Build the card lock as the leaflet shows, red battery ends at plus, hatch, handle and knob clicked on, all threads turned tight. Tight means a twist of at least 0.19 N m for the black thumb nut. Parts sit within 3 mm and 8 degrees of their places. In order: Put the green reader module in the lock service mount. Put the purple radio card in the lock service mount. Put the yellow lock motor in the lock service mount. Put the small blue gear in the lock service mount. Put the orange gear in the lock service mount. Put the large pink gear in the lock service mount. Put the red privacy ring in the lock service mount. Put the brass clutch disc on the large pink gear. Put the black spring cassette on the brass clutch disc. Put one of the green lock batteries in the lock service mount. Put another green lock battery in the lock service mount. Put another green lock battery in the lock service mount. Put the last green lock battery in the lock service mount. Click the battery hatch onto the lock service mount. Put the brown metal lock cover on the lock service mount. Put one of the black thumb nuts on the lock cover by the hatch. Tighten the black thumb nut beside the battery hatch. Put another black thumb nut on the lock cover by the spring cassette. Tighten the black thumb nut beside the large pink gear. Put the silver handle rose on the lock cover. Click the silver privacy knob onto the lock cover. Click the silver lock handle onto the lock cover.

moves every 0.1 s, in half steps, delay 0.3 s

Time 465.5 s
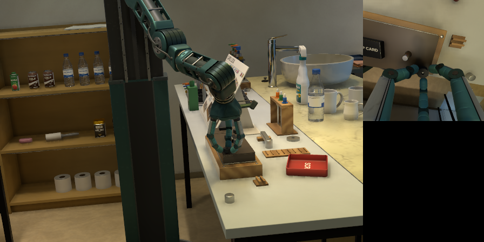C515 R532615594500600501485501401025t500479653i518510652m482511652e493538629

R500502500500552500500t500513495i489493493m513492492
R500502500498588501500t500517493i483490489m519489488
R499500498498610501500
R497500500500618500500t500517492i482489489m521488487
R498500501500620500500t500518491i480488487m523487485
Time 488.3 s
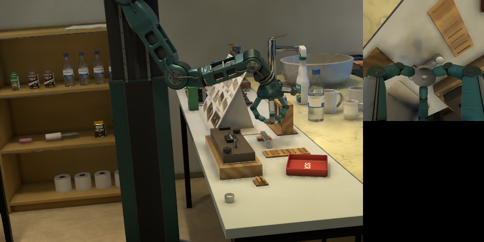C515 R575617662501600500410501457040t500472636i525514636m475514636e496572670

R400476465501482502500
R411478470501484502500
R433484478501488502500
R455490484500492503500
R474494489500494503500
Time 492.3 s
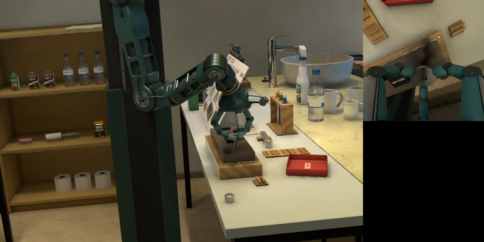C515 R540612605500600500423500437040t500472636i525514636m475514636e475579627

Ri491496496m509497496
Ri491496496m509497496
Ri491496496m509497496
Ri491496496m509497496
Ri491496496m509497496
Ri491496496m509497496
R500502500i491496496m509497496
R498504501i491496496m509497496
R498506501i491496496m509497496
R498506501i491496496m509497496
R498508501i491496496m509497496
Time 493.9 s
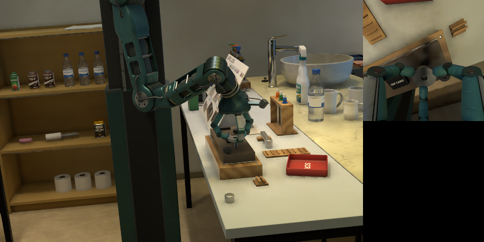C515 R539614605500600500423500437040t500472636i525514636m475514636e474579628

R500510500i491496496m509497496
R500510500i491496496m509497496
R500512500i491496496m509497496
R500512500i491496496m509497496
R500512500i491496496m509497496
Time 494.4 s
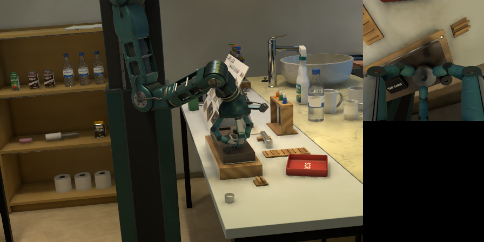C515 R539617605500600500423500437040t500472636i525514636m475514636e473579628

R500510500i491496496m509497496
R500508500i491496496m509497496
Ri491496496m509497496
Ri491496496m509497496
Ri491496496m509497496
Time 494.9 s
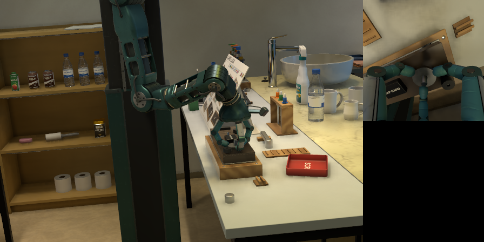C515 R540620605500600500423500437040t500472636i525514636m475514636e473579628

Ri491496496m509497496
Rt500503498i496498498m504499498
Rt500499500i499500500m500500501
Ri501500500m499500500
Rt500498500i501501500m499501500
Rt500498500i502501500m498501500
Rt500497502i503501502m497502502
hold
Ri503502502
Ri503502502m497502502
Ri503502502m497502502
hold
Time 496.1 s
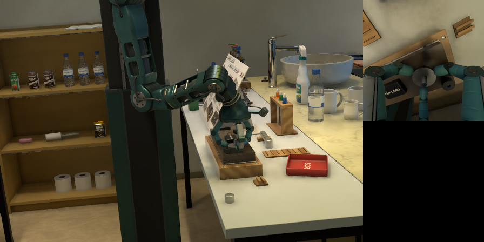C515 R540620605500600500423500437046t500468637i527516637m473516637e473579628

Ri503502502m497502502
Rt500499500i502501501m498501501
R500488500t500504499i497498500m503498500
R500464500i496498499m504498499
R505454476500488500500
R507466440500468500500t500505500i496498499m504498499
R518484408498456497500t500502499i498499499m502499499
R531494396497456492500t500504498i495497497m505497497
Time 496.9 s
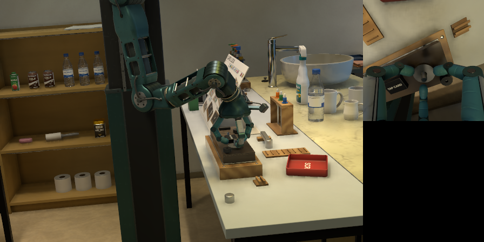C515 R540615605500600500423500436041t500471637i526515637m475515637e473579628

R544498396490458487500t500499500i499500500m501500500
R553498401487460483500t500501499i497498499m503498499
R559500412481456482500t500500501i500500502m500500502
R559500419474452482500t500501500i498499500m502499500
R556502432468446484500t500504499i495497498m505497498
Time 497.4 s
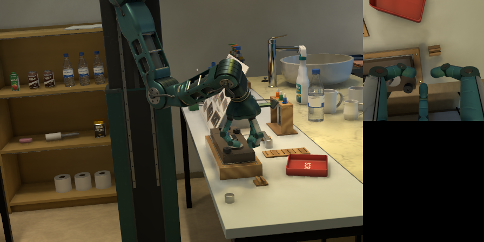C515 R547612581507600496451500413033t500475636i522512635m479512635e487574613

R549504445466444488500t500500501i500500501m500500501
R541504461466444491500i502501501m498501501
R535502470465444494500
R529502475466442498500
R523502477467442503500
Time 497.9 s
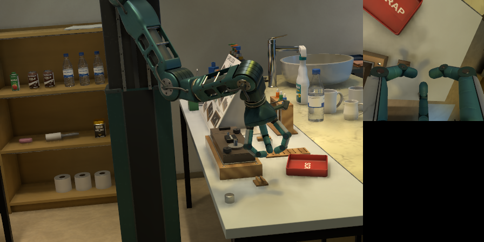C515 R561613563524595480493481402028t500477636i519511636m481511636e497566602

R518502481466442506500
R513502485468442507500
R509500488470442510500
R504498492473442513500
R499498496475442517500
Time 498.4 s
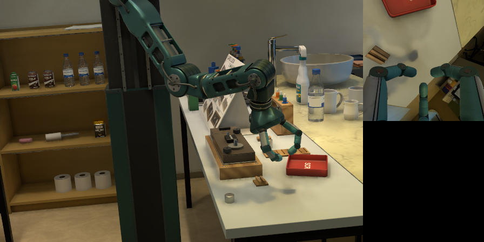C515 R567613556537588469540455420032t500475637i521512636m479512636e502563602

R495500496476442518500
R492500499479442521500
R487500503481442525500
R483498508482442526500
R479498511483442528500
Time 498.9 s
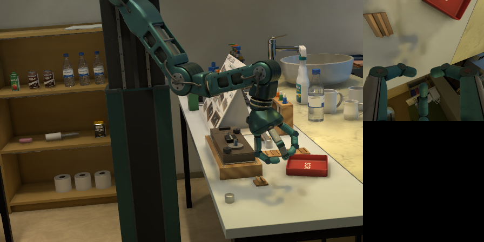C515 R567613554541586470578450463032t500475637i521512636m479512636e505562604

R475498514486444531500
R471498517490444533500
R464498522494444535500
R457498526497444535500
R440504521504448535500
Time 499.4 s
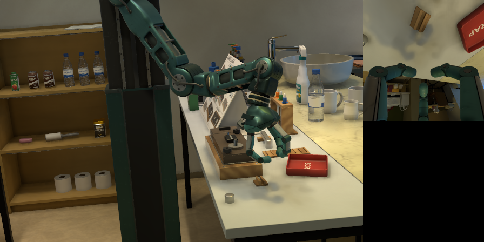C515 R562613557533592477594470514032t500475637i521512636m479512636e505564607

R423510511511456537500
R409518489516472533500
R406526466518492527500
R416532443516502518500
R437530427510504510500
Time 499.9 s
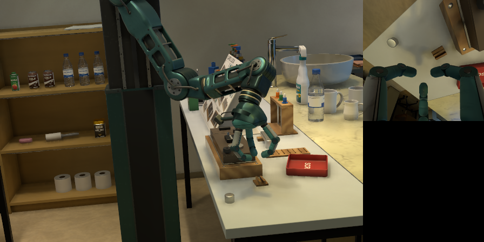C515 R547614562510599490584497555032t500475637i521512636m479512636e501568611

R459530433
R477532457500502500500
R490530480
R498522494
R502512499
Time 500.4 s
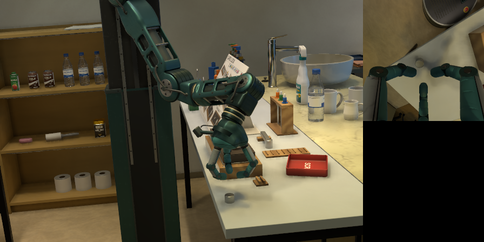C515 R529622548499600501584500554032t500475637i521512636m479512636e497567603

hold
hold
R500500500
hold
hold
R498520501
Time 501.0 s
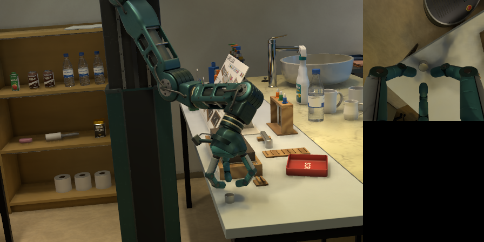C515 R529626546500600500584500554032t500475637i521512636m479512636e497566602

R496540501
R496546501
R498538501
R500528500
R500518500
R500508500
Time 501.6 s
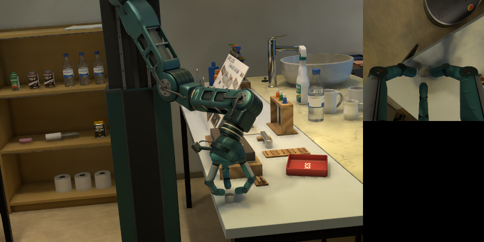C515 R528632546500600500584500554032t500475637i521512636m479512636e496566602

hold
hold
Rt500504500i498499500m502499500
Rt500506500i496498500m504498500
Ri496498500m504498500
Rt500504500i496498500m504498500
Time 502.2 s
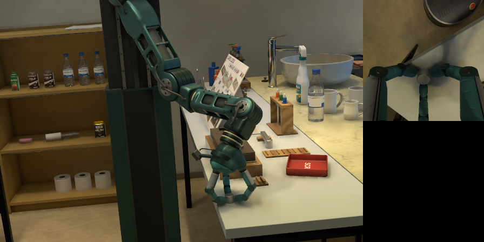C515 R528636546500600500584500554032t500475637i521512636m479512636e497566601

Rt500503500i496498500m504498500
Rt500501498i496498498m504498498
Rt500507494i489494492m511493492
Rt500513490i482490485m518490485
Rt500514490i481489484m519489484
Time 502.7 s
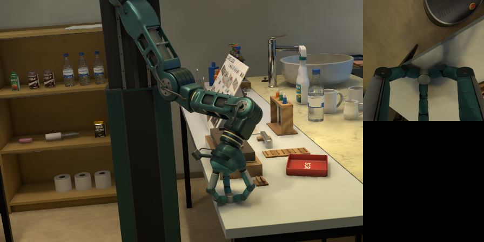C515 R528636546500600500584500554022t500482637i517510637m483510637e497566601

Rt500513491
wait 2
R500476500
R500450503502498499500
R502430519502490499500
R503426543500480500500
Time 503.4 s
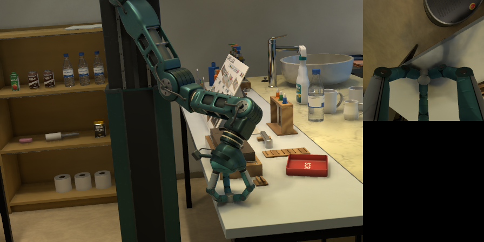C515 R528636546500600500584500554020t500482635i516509636m484509635e497566601

R506436574500466500500
R507452595500456500500
R509462607501448502500
R508464610501446502500
R510466608500446500500
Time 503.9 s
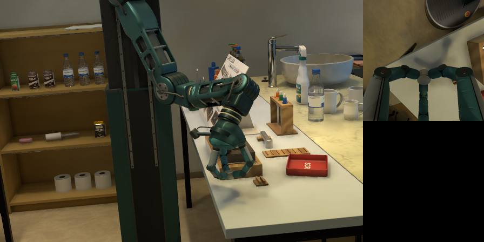C515 R529621554501600500576500565020t500482635i516509636m484509635e493570609

R510468608502444499500
R509474611503442500500
R509478611501440502500
R509482611500438500500
R509486611502438499500
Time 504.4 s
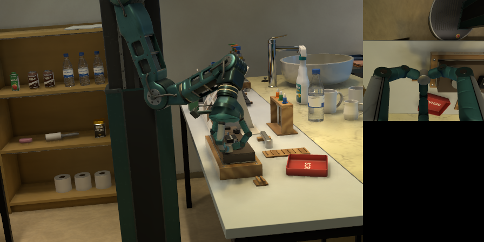C515 R532611582500600499539500592020t500482635i516509636m484509635e483577625

R509492611503436500500
R511496607503434500500
R511500607502434499500
R510502606502436499500
R509506597503442500500
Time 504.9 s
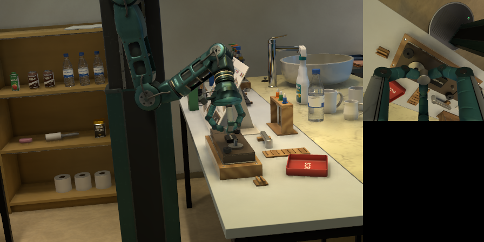C515 R534607610500600499485501599020t500482635i516509636m484509635e473579634

R508510582503450500500
R507522555502466499500
R505532529502482499500
R503528510
R501520502
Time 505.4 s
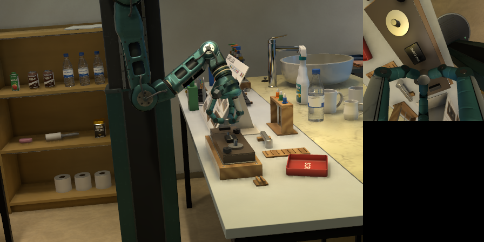C515 R537608635500600499437500577020t500482635i516509636m484509635e468580636

R500510500
Rt500512492i481488483
hold
hold
hold
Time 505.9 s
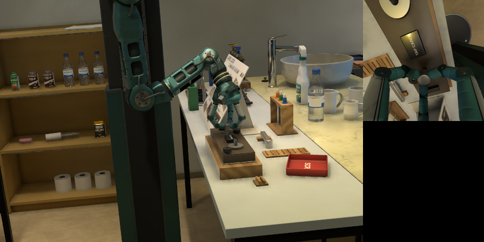C515 R537614639500600500431500572020t500482635i516509636m484509635e466580636

R500500500500498500500
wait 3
R500502500
R500506500
R500510500
R500510500
R500508500
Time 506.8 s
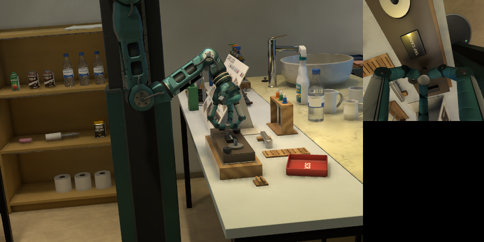C515 R537614639500600500430500571020t500482635i516509636m484509635e465580636

R500508500
R500508500
R500508500
R500510500
R500512500
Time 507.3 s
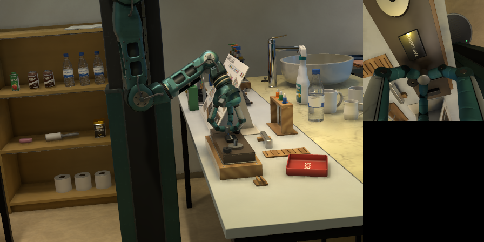C515 R537616639500600500430500571020t500482635i516509636m484509635e465580635

R500510500
R500508500
hold
hold
R502510499
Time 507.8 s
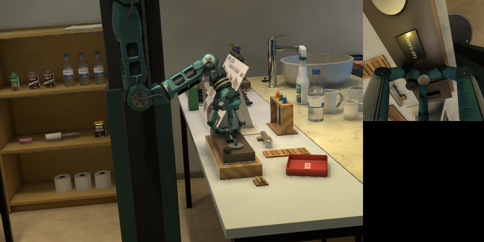C515 R537618639500600500430500571020t500482635i516509635m484509635e464580635

R502516499
R500520500
R500524500
Rt500513492i481489487
hold
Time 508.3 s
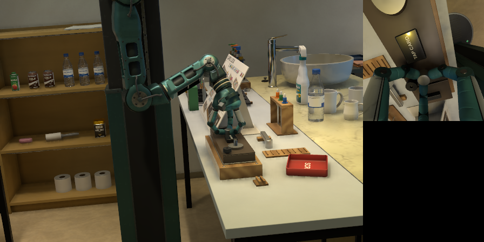C515 R537619639501600500430501571020t500482635i517510635m484509635e464580635

hold
R502514499
R502506499
R502500499
R502494499
R502494499
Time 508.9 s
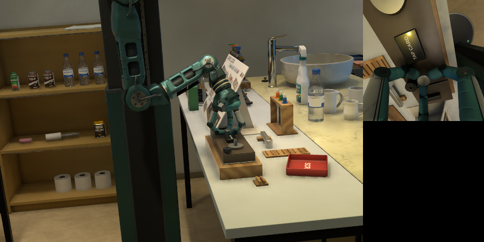C515 R537619639501600500430501571020t500482634i517510634m484509634e463580635

R503494500500500500500t500513491i481489485
hold
hold
R500498500
R500500500t500510493i485491489m515492489
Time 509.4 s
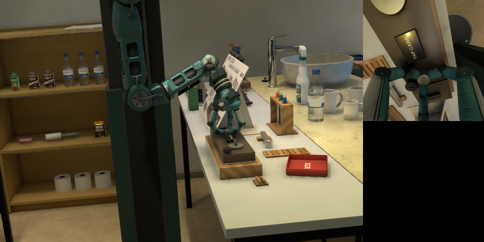C515 R537619639500600500430500571020t500482635i516510636m484509635e464580635

Rt500504498i494497497m506497497
Rt500499500i500500501m500500501
Ri501501500m499501500
Rt500498500i502501500m499501500
Rt500498499i502501499m498501499
Rt500497499i502501499m498501499
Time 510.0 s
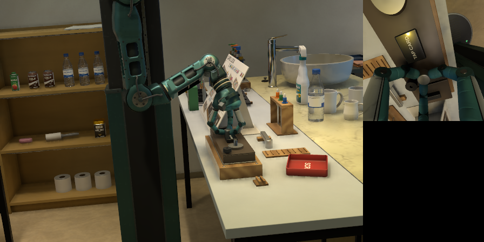C515 R537618639500600500430500571022t500481636i517510636m483510636e464580635

Rt500498500i502501500
Ri501500500m499501500
Rt500499501i500500501
Rm499500501
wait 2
R500478500t500499500i501500500
R504456502500504500500m499500500
R529452511500518500500
R559464521498534501500
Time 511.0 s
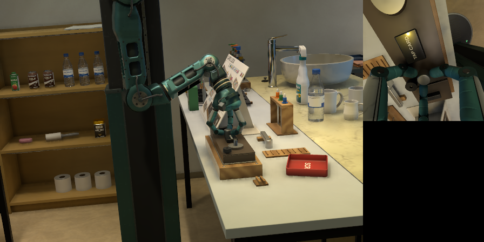C515 R537619639500600500430500571029t500477636i520511636m480512636e464580635

R586478530498548501500
R601494536500558500500
R604516537500562500500
R598536533500560500500
R585546528500552500500
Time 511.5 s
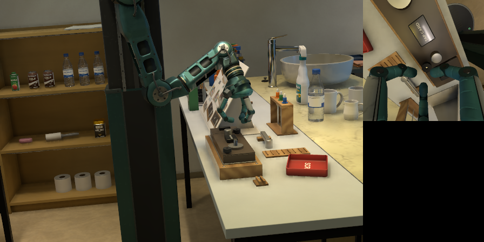C515 R550609643500600500451500587030t500476636i521512636m479512636e480578640

R568550523500542500500
R542546516500528500500
R522540509502516499500
R507530502
R502520499
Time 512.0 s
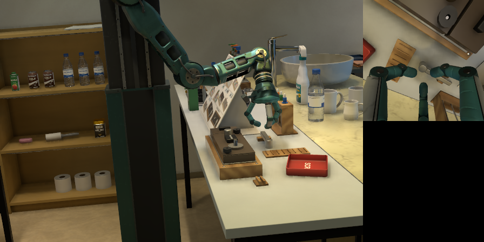C515 R572619651499600500495500600030t500476636i521512636m479512636e507567649

hold
hold
hold
hold
hold
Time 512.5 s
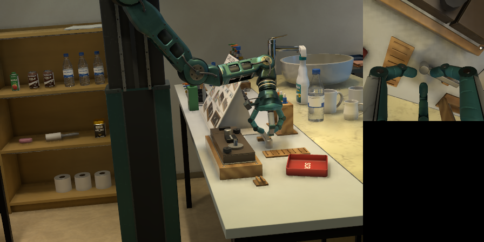C515 R574625651500600500499500600030t500476636i521512636m479512636e511564649

R501520504499500498500
R502538506
R502544506
R501538502
R500528500
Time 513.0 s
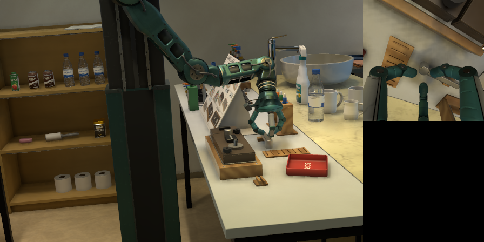C515 R574627652500600500499500600030t500476636i521512636m479512636e511564650

R500518500
hold
R500502500
hold
Rt500505500i496498500m504498500
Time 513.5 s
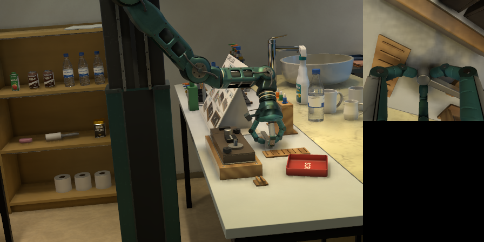C515 R574635652500600500499500600030t500476636i521512636m479512636e512563650

hold
Ri496498500m504498500
Rt500498500i500500499m504498500
Ri500500499m504498500
Rt500502499i496498498m503498498
Rt500509496i488493493m510494493
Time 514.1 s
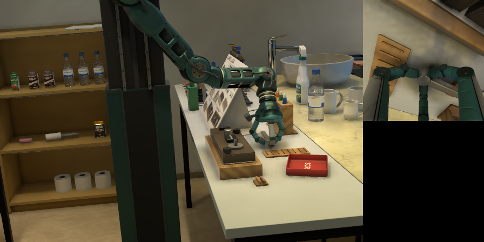C515 R574635652500600500499500600023t500480637i518510637m483510636e512563651

Rt500510495i486492492m510494492
Rt500510494i485491490m512493491
Rt500510493i483491488m514492489
Rt500509494i484491489m513493490
hold
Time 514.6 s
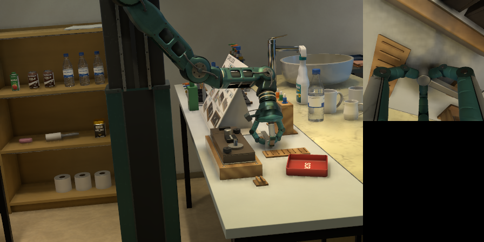C515 R574635652500600500499500600020t500481636i518510636m485508636e512563651

hold
R500476500
R497454500500498500500
R490438503500484500500
R474438505500468500500t500510493i483491487m514492489
R459448509500452500500t500511492i481490485m516491488
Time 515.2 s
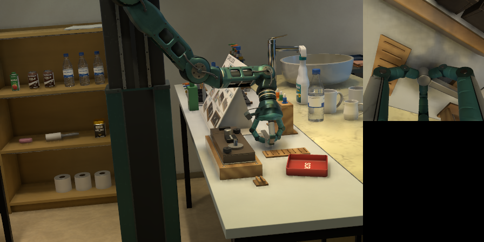C515 R574632652500600500499500600020t500481636i517510637m485508635e512563650

R449466509500442500500t500513491i479489483m518490486
R446476509498436501500t500514491i479488482m519490485
R447478510500436500500
R447478510501436502500i478489482m519490485
R447478510501436502500
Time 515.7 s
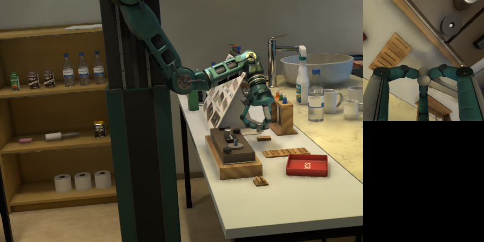C515 R565620654500600500463500593020t500481635i517510637m485509636e499571648

R447478510500436500500
R447478510500436500500
R447478510500436500500
R449478509501436502500i478489482m519490485
R449480509501438502500i478489482m519490485
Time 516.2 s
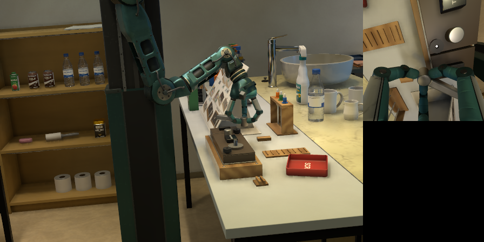C515 R552614657500600500419501558020t500481636i517510637m485509636e482578643

R452480509501442502500i478489481m519490485
R462484506500454500500i478489481m519490485
R474488505500466500500i478489481m519490485
R482492503501478502500i478489481m519490485
R490496503501488502500i478489481m519490485
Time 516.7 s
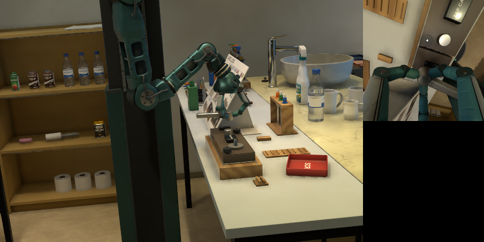C515 R539609659500600500400500508020t500481636i517510636m485509636e468580637

R496498501i478489481m519491485
Ri478489481m519491485
Ri478489481m519491485
Ri478490481m519491486
Ri478490481m519491486 B501500500
Ri477490481m519491486 B507500500
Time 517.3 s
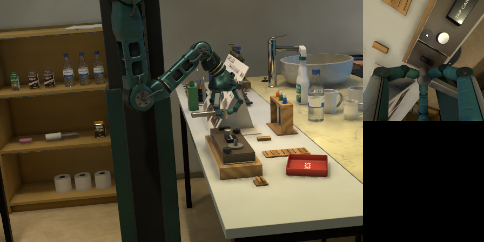C515 R536607660500600500400500494020t500481636i517510636m485509636e464580635

Ri477490481m519491486 B519500501
Ri477490481m519491486 B534500501
Ri477490481m519491486 B548500502
Rt500513491i477490481m519491486 B557500502
Ri477490481m519491486 B563500502
Ri477490481m519491486 B565500502
